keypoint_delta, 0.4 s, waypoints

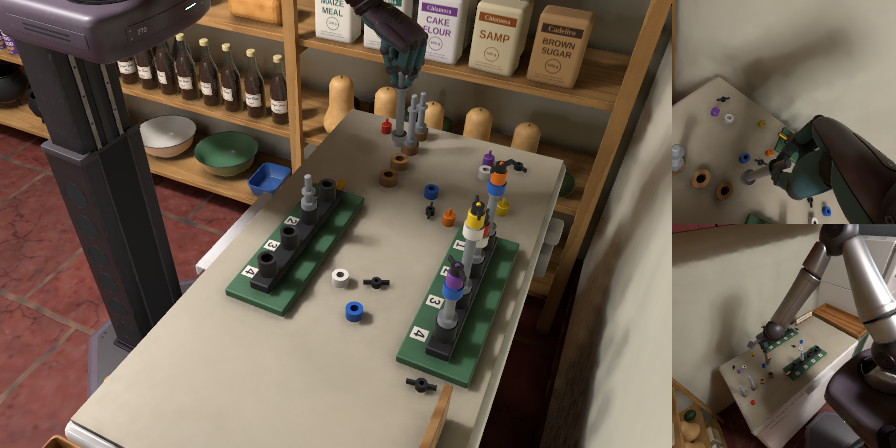R 116 487 941, 3 100 -1, 90 -3 -44, 1, tips 15 34 124, 17 56 125, 6 44 65, -10 41 58, -21 40 52. Base. Camera 739, 0 66 75, 100 0 0

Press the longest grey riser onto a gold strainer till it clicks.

R465482394505501497497501501t501510497i501490496m500501498r499501499l500501498 B500500500
